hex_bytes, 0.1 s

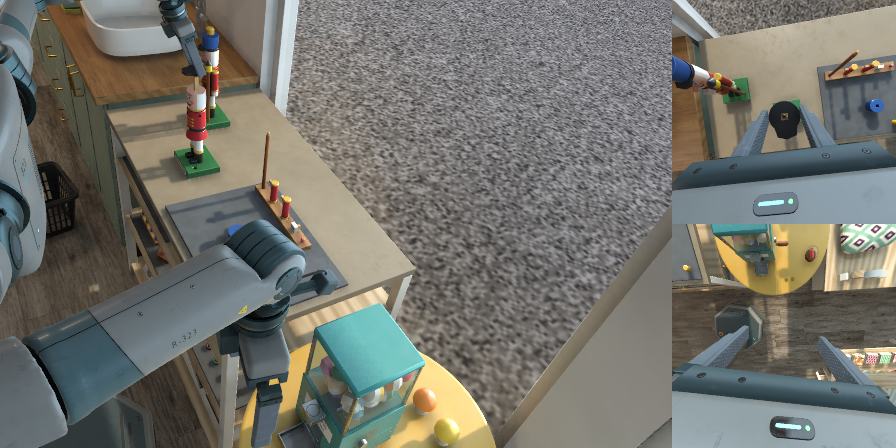R -8 685 397, 0 100 0, 33 0 -94, 128. L -281 808 1495, 29 94 18, 52 0 -86, 57. Base. Camera 1168, 11 67 74, 99 -16 0

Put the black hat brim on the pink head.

8008008008008008000007F37FF81E800800800A12800800800
